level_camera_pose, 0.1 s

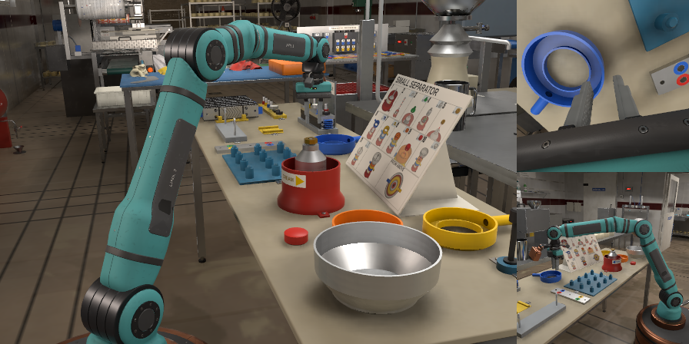R 170 348 1667, 0 100 0, -100 0 3, 28. Camera 445, -1 30 95, 100 3 0
R542587667500600500400500503028

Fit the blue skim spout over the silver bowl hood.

R543593666500600500400500501028
